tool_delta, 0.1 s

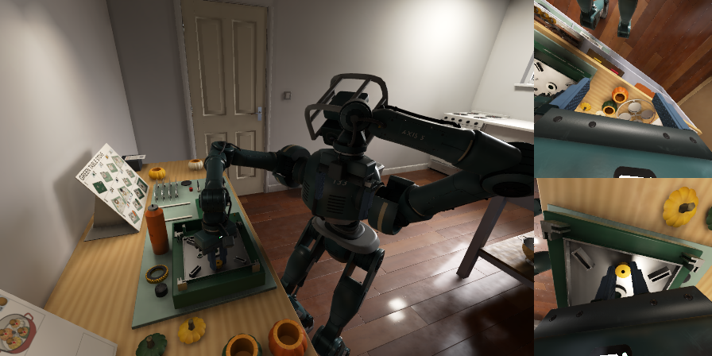R -131 521 535, 0 100 -1, -69 -1 -72, 25. L 182 291 497, 0 100 0, 67 0 -74, 110. Base. Camera 618, 1 42 91, 100 -2 0

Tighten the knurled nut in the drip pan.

R500499501500500556476 L500500500 B500500500
